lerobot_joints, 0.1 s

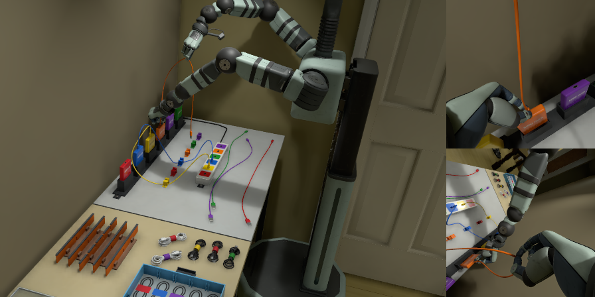R joints 124 20 72 77 44 -32 -107, 573 -5 392, 34 0 -94, 2 100 0, 0, tips 14 33 91, 16 44 92, 5 38 53, -8 36 47. L joints 107 -4 7 67 -13 -2 20, 660 43 121, -4 -47 -88, -100 -3 6, 0, tips 13 -31 104, 14 -44 106, 6 -38 53, -8 -36 47. Torso joints 770. Base. Camera 52 1710 945, 17 -87 -46, -97 -24 10
{"right_j1.pos": 124.2, "right_j2.pos": 20.1, "right_j3.pos": 72.1, "right_j4.pos": 76.9, "right_j5.pos": 44.0, "right_j6.pos": -32.1, "right_j7.pos": -107.5, "right_grip.pos": 0, "right_thumb_x.pos": 14.3, "right_thumb_y.pos": 32.8, "right_thumb_z.pos": 90.8, "right_index_x.pos": 16.1, "right_index_y.pos": 44.1, "right_index_z.pos": 91.9, "right_middle_x.pos": 5.4, "right_middle_y.pos": 37.6, "right_middle_z.pos": 52.6, "right_ring_x.pos": -8.4, "right_ring_y.pos": 35.8, "right_ring_z.pos": 46.9, "left_j1.pos": 106.7, "left_j2.pos": -3.6, "left_j3.pos": 7.1, "left_j4.pos": 66.7, "left_j5.pos": -13.2, "left_j6.pos": -1.5, "left_j7.pos": 20.5, "left_grip.pos": 0, "left_thumb_x.pos": 13.1, "left_thumb_y.pos": -31.3, "left_thumb_z.pos": 104.3, "left_index_x.pos": 14.4, "left_index_y.pos": -43.6, "left_index_z.pos": 105.7, "left_middle_x.pos": 5.7, "left_middle_y.pos": -37.5, "left_middle_z.pos": 52.7, "left_ring_x.pos": -8.5, "left_ring_y.pos": -35.7, "left_ring_z.pos": 47.3, "t1.pos": 770.3, "forward.pos": 0.0, "left.pos": 0.0, "turn_left.pos": 0.0}

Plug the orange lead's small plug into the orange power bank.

{"right_j1.pos": 124.2, "right_j2.pos": 19.9, "right_j3.pos": 72.0, "right_j4.pos": 76.6, "right_j5.pos": 44.0, "right_j6.pos": -32.3, "right_j7.pos": -107.6, "right_grip.pos": 0, "right_thumb_x.pos": 15.8, "right_thumb_y.pos": 40.4, "right_thumb_z.pos": 86.9, "right_index_x.pos": 17.3, "right_index_y.pos": 36.9, "right_index_z.pos": 87.6, "right_middle_x.pos": 5.4, "right_middle_y.pos": 37.3, "right_middle_z.pos": 52.9, "right_ring_x.pos": -8.3, "right_ring_y.pos": 35.8, "right_ring_z.pos": 46.8, "left_j1.pos": 104.9, "left_j2.pos": -3.4, "left_j3.pos": 6.9, "left_j4.pos": 64.2, "left_j5.pos": -13.8, "left_j6.pos": -4.6, "left_j7.pos": 20.2, "left_grip.pos": 0, "left_thumb_x.pos": 15.6, "left_thumb_y.pos": -51.5, "left_thumb_z.pos": 95.5, "left_index_x.pos": 18.2, "left_index_y.pos": -22.2, "left_index_z.pos": 94.8, "left_middle_x.pos": 5.7, "left_middle_y.pos": -37.5, "left_middle_z.pos": 53.3, "left_ring_x.pos": -8.5, "left_ring_y.pos": -35.7, "left_ring_z.pos": 47.2, "t1.pos": 769.9, "forward.pos": -0.1, "left.pos": 0.2, "turn_left.pos": 0.0}
